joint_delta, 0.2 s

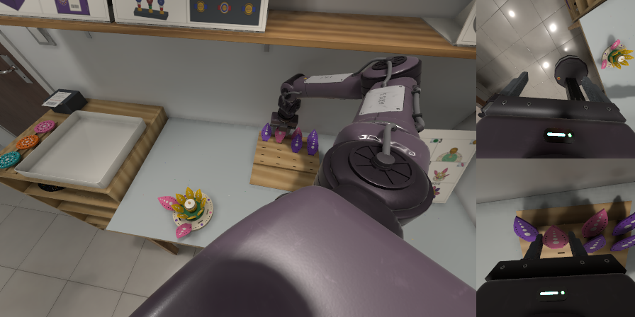R joints 84 82 -116 73 -51 -2 140, 405 -641 78, 12 -19 -97, -83 -55 0, 50. L joints -19 137 35 112 -76 42 140, 428 277 422, 0 0 -100, 0 -100 0, 110. Torso joints 814. Base. Head -45 54. Camera 108 -55 716, 42 -42 -81, -71 -71 0

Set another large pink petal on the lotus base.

R505551507665533331441490 L500500500499500500500500 B500500500 E500500
